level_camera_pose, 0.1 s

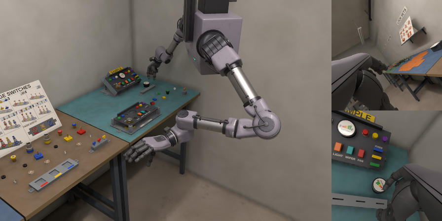R -95 897 2082, -1 97 -25, -55 21 81, 26, tips 15 18 124, 23 75 126, 5 44 74, -11 40 66, -27 37 60. L -100 754 934, -56 77 -32, 67 64 38, 96, tips 15 12 123, 26 -105 124, 5 -106 125, -16 -106 122, -40 -102 103. Base. Camera 981, 1 49 87, 100 -1 0
R476724771499597475445521581026t500500500i500500500m500500500r500500500l500500500 L475688483444577468567564538096t500500500i500500500m500500500r500500500l500500500 B500500500

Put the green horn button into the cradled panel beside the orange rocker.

R480724777501599484456515588026m500500499 L475688484
